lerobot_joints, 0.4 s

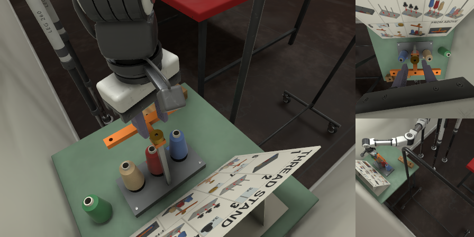R joints -34 103 86 61 -99 -100 131, 876 32 1082, 0 0 -100, 36 -93 0, 36. Torso joints 673. Base. Camera 1108 -9 1379, -58 22 -79, 43 90 -7
{"j1.pos": -34.3, "j2.pos": 103.0, "j3.pos": 85.6, "j4.pos": 61.2, "j5.pos": -99.4, "j6.pos": -100.2, "j7.pos": 130.6, "grip.pos": 33, "t1.pos": 673.0, "forward.pos": 0.0, "left.pos": 0.0, "turn_left.pos": 0.0}

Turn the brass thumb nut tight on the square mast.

{"j1.pos": -43.2, "j2.pos": 105.5, "j3.pos": 80.5, "j4.pos": 77.5, "j5.pos": -103.5, "j6.pos": -102.5, "j7.pos": 121.9, "grip.pos": 63, "t1.pos": 673.0, "forward.pos": 0.1, "left.pos": -0.1, "turn_left.pos": 0.0}
